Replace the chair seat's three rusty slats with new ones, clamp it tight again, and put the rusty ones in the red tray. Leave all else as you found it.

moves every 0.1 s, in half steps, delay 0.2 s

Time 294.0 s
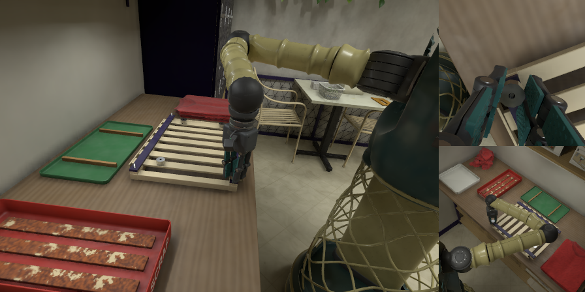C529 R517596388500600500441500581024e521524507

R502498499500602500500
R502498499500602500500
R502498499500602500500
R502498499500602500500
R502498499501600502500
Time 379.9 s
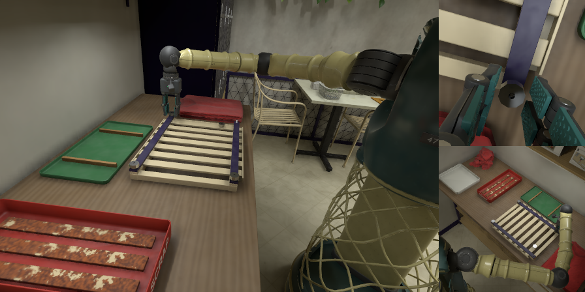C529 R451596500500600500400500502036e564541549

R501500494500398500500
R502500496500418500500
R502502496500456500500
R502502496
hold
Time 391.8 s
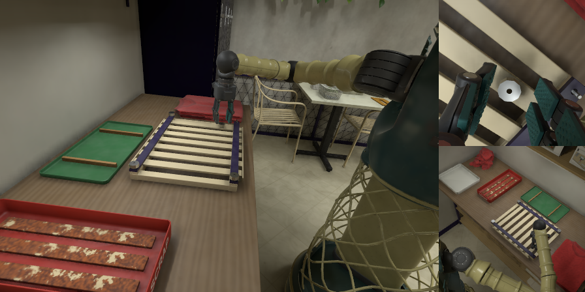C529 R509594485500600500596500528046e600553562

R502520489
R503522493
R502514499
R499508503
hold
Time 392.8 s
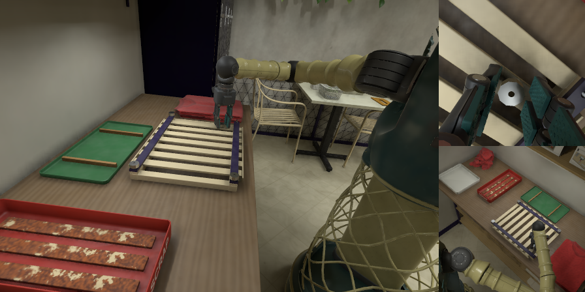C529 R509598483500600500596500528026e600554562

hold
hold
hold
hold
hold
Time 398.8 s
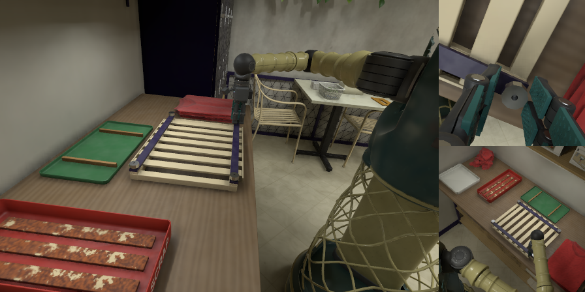C529 R526596493500600500474500597036e621539568

R500500500500400500500
R500500500500400500500
R502498499502400499500
R502498499501400497500
R502500499499398498500
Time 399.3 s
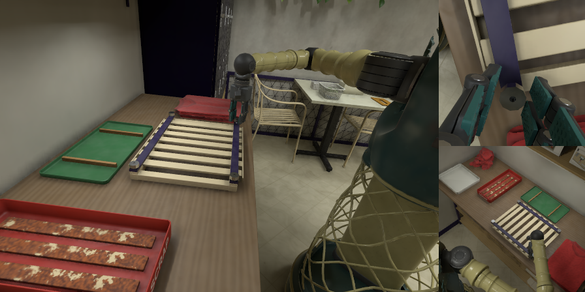C529 R526596493499600501407499537036e621536568

R500500500500400500500
R500498500500400500500
R502498499500398500500
R502500499500400500500
R500498500500400500500
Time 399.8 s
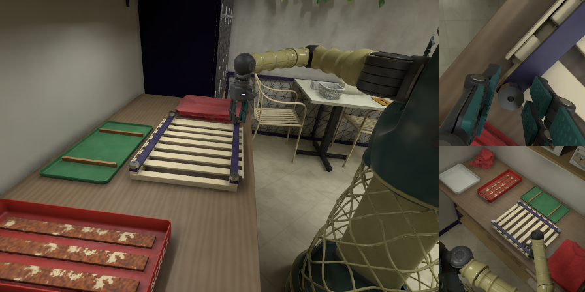C529 R526596493500600500411500454036e621534568

R500498500502400499500
R500500500502400499500
R502500499500402500483
R502498499500434500500
R502498499500478500500
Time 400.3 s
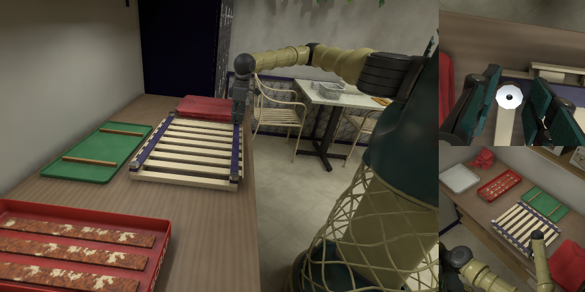C529 R526596493500600500485500401036e621531568

R501498494500530500500e498494501
R501498494500576500500
R501498494498598501500
R501498494498604501500
R501498494498604501500
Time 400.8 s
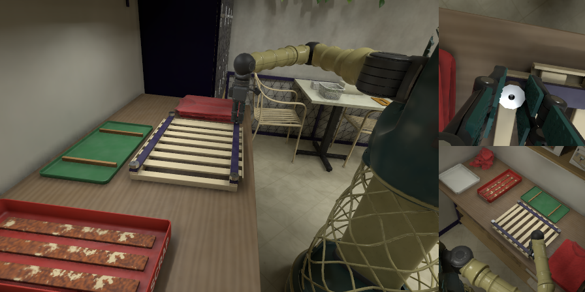C529 R526596494500600501461501408023e621531568

R501498494498604501500
R502498496498604501500
R502498496499604503500
R501498494501604502500
R501498494498604501500
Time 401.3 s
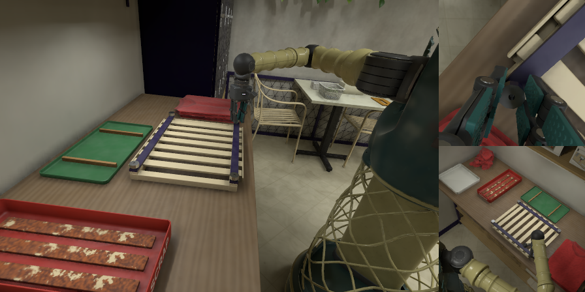C529 R526596493500600500405500469023e621533568

R501498494498604501500
R502498496498604501500
R502498496499604503500
R504498495501604502500e503508501
R503498493500604500500
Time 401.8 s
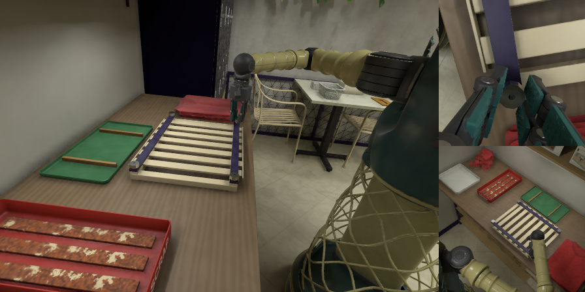C529 R526596494500600500426500567023e621537568

R503498493500604500500
R503498493499604503500
R503498493499604503500
R503498493500604500500
R503498493500604500500
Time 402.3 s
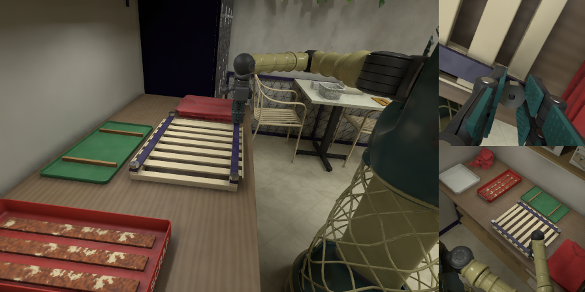C529 R526596494500600500502500600023e621540567

R503498493498604501500
R503498493498604501500
R503498493500604500500e497506499
R503498493500604500500
R503498493499604503500
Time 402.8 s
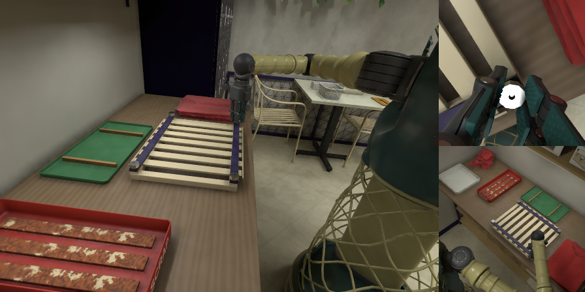C529 R526596494500600500587500548023e622544567

R503498493499604503500
R503498493498586501514
R503498493500548500513
R503498493500496500500
R501498497500444500500
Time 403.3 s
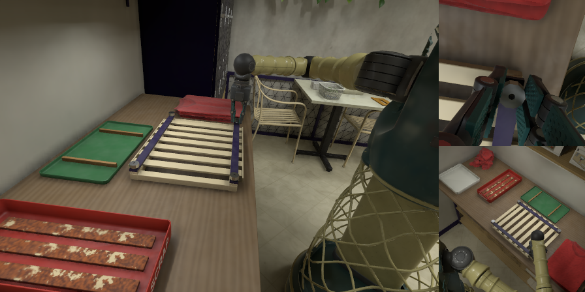C529 R526596493500600501597500474036e622547567

R500500500499412498500
R498502501499400498500
R497502502499398498500
R500500500500398500500
R503498498500398500500
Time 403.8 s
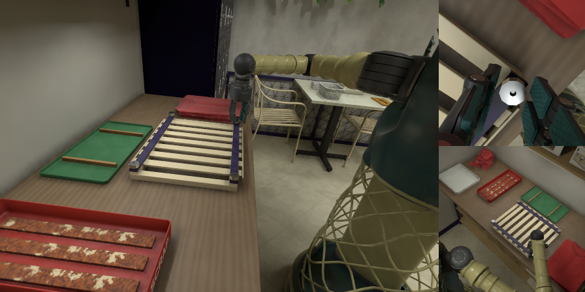C529 R526596493500600500589500546036e621544567

R503496498500398500500
R502498499500398500500
R500500500500400500500
R500500500500398500500
R502498499500398500500
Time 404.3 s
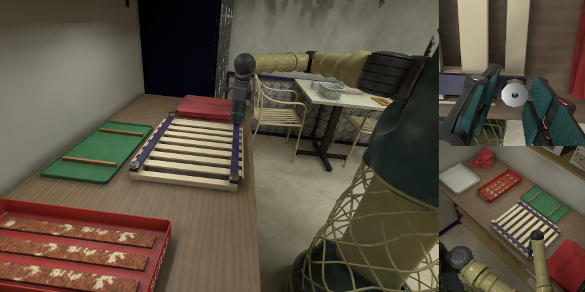C529 R526596493500600500523500597036e621541567

R502498499500398500500
R502498499500398500500
R500498500501398497500
R500500500501398497500
R501500497500400500500
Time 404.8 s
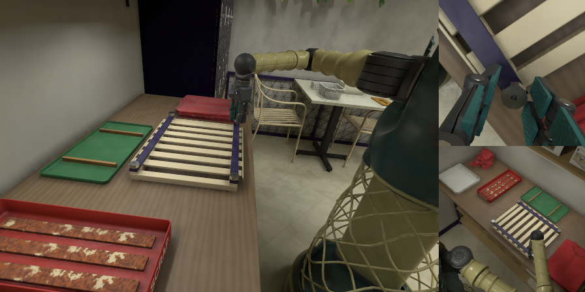C529 R527596493499600500434499575036e622538568

R502498499500400500500
R502498499500398500500
R500500500500398500500
R500500500500398500500
R502498499501398497500
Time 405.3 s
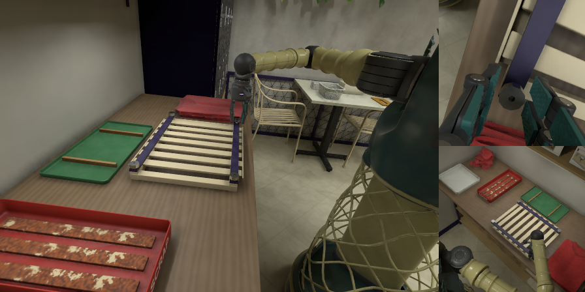C529 R526596493499600500402500481036e621534568

R502498499502398499500
R500498500500398500500
R500498500500400500500
R502500499500400500500
R502500499500406500500
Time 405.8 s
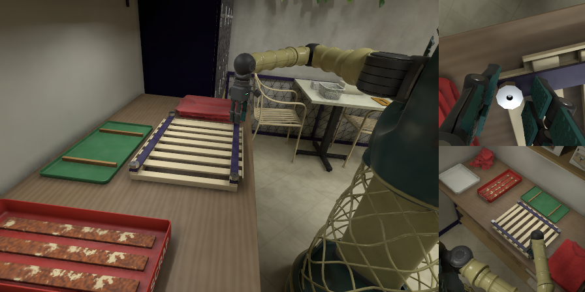C529 R526596493500600500451500413036e621532568

R500498500500440500500
hold
hold
R501500497500500500500
hold
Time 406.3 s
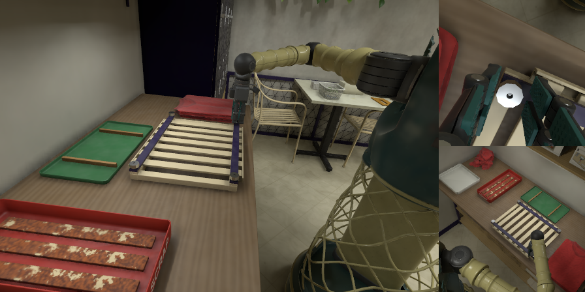C529 R526596493499600500503500400036e621531568

R502500499500500500483
R500500500502502499500
R500500500500510500500
R502500496500544500500
R502500496500580500500
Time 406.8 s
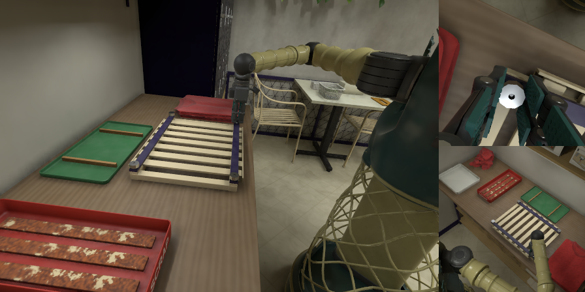C529 R526596494500600500500500400024e621530568

R501500494498598501500e500504500
R502500496498602501500
R502500496498602501500
R502500496498602501500
R502500496498604501500
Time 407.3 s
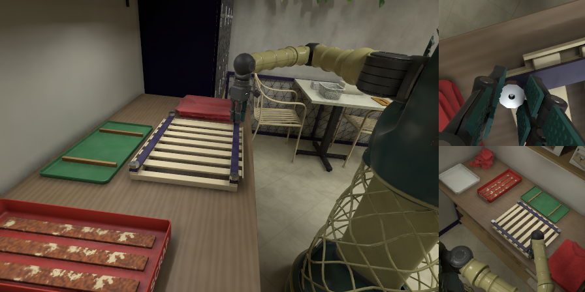C529 R526596494500600501432500427024e621531568

R502500496498604501500
R501500494498604501500
R501500494498604501500
R502500496498602501500
R502500496501602502500
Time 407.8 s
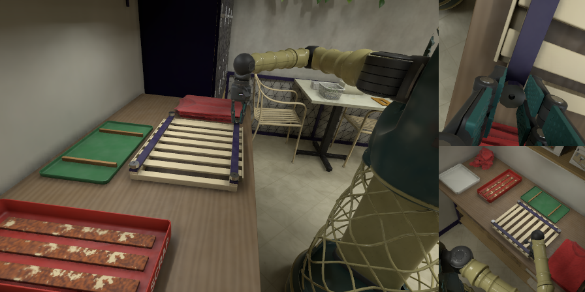C529 R526596494500600500401500513024e621535568

R502500496501602502500
R502500496498604501500
R502500496498604501500
R502500496500602500500e500506500
R501500494500602500500
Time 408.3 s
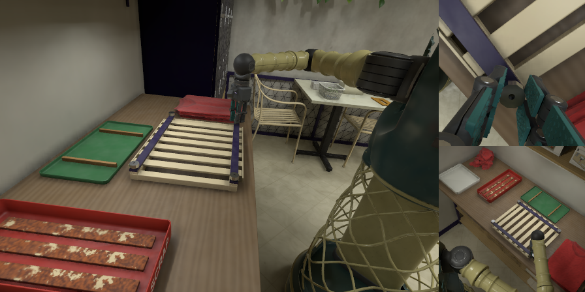C529 R526596494500600500453500588024e621538568

R503500493501604502500
R504500495501604502500
R502500496498602501500
R502500496498602501500
R501500494500604500500
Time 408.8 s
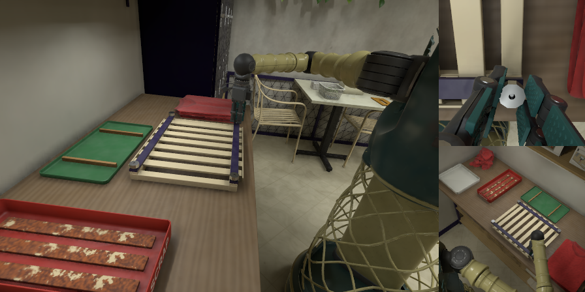C529 R526596494500600500553500585024e622542567

R501500494500604500500
R501498494498602501500
R502498496498602501500
R502498496498602501515
R501498494500578500512
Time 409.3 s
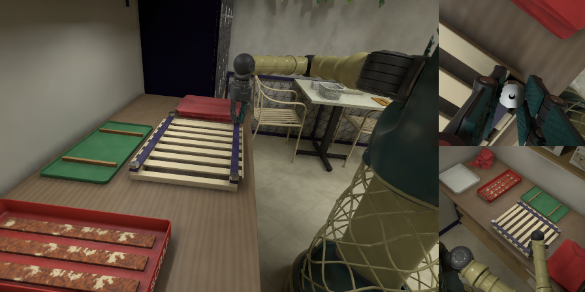C529 R526596494500600500600500507024e622546567

R502500496500538500500
R502500499500484500500
R502500499500434500500
R502498499500406500500
R500498500500400500500
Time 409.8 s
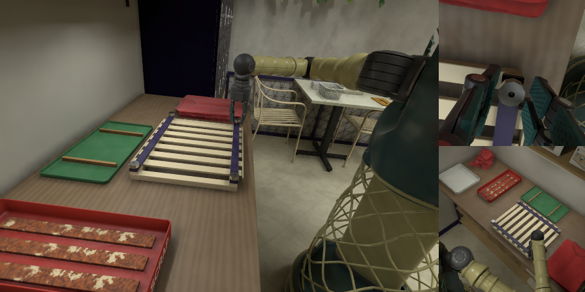C529 R526596493500600500600500494036e622547567

R500498500500398500500
R502500499500398500500
R501500497500398500500
R501498497500398500500
R500498500500398500500
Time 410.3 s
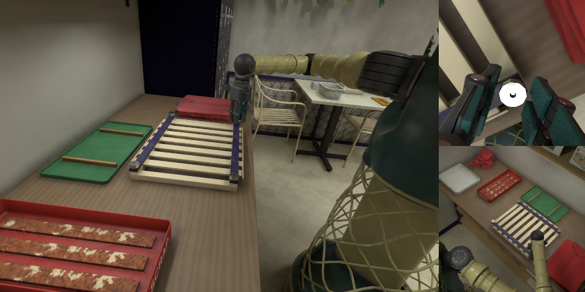C529 R526596493500600500564500577036e622543567

R500500500500398500500
R500500500502398499500
R502498499502400499500
R502498499499400498500
R500498500499398498500
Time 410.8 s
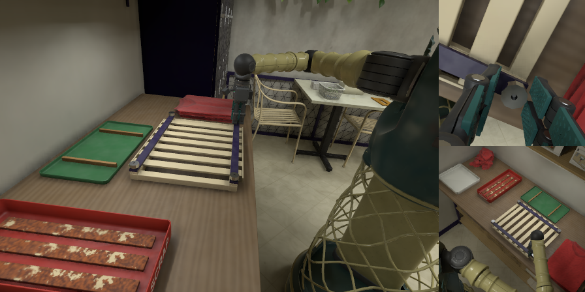C529 R526596493500600501483499599036e621540567

R500498500500398500500
R502500499500398500500
R502500499500398500500
R502498499500400500500
R500498500500398500500
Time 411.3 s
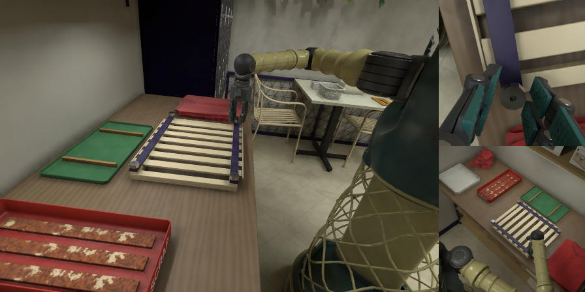C529 R526596493500600500410500543036e621536568

R500500500502398499500
R502500499502400499500
R502500499499398498500
R502498499499398498500
R500498500500398500500
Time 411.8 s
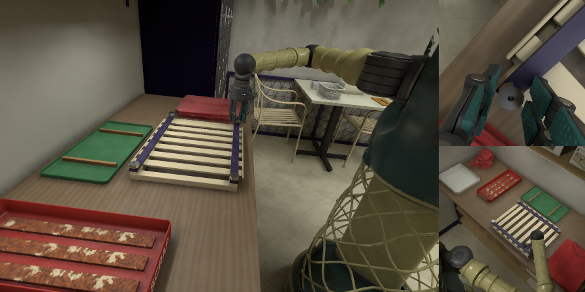C529 R526596493500600500412500452036e621533568

R500498500500400500500
R500500500502400499500
R502500499500410500483
R501498497500450500500
R500498500500498500500
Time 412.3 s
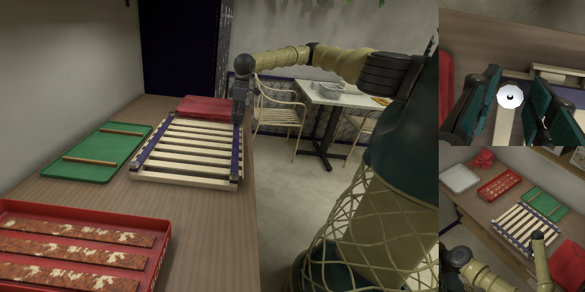C529 R526596493500600500487500401036e621531568

R501498497500550500500
R502498496501586502500e500500500
R502498496501600502500
R502498496498604501500
R502498496498604501500
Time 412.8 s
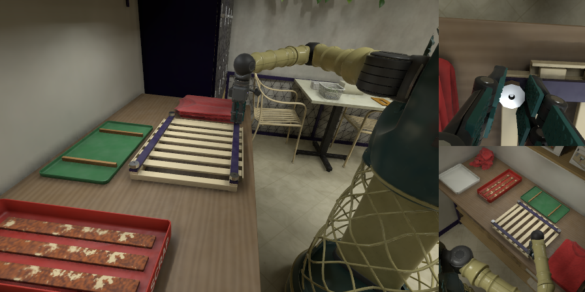C529 R526596493500600501451501413024e621531568

R502498496500602500500
R502498496498604501500
R502498496498604501500
R502498496500602500500
R502498496500604500500
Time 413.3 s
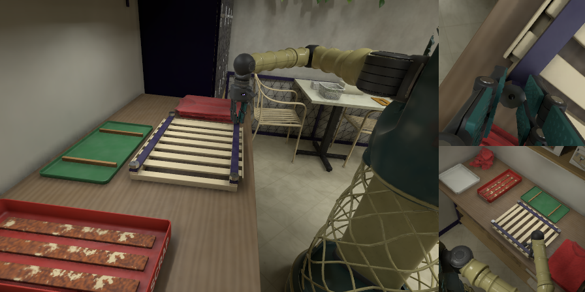C529 R526596493500600500400500490024e621534568

R502498496499604503500
R502498496499602503500
R502498496500602500500e501504502
R502498496500604500500
R502498496500604500500
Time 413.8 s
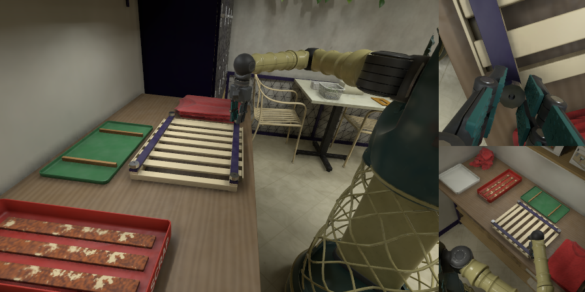C529 R526596494500600500427500569024e621537568

R502498496501604502500
R502498496501602502500
R502498496501604502500
R502498496498602501500
R502498496498602501500
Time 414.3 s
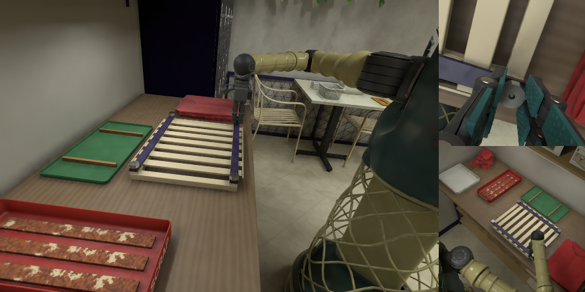C529 R526596494500600501514499599023e621539568

R502498496500604500500
R501498494500602500500
R501498494501602502500
R501498494501604502500
R502498496498604501500
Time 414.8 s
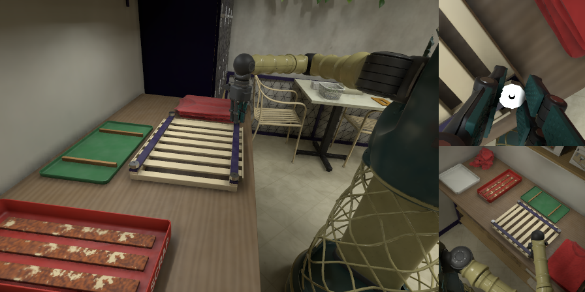C529 R526596494500600500589500546023e622543567

R502498496498600501514
R502498496498570501513
R502498496500530500500
R502498499500508500500
hold
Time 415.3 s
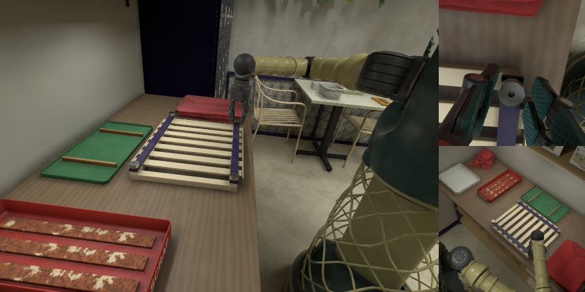C529 R526596493500600500595500469037e622547567

hold
hold
hold
R499500498500458500500
R499500498500414500500
R500500500500398500500
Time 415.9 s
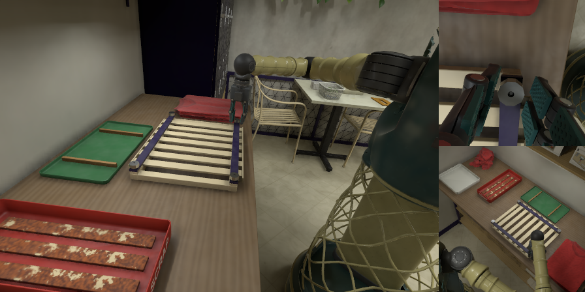C529 R526596493500600500598500480037e622547567

R502500499500398500500
R502500499500398500500
R502500499500398500500
R500498500500400500500
R500498500500398500500
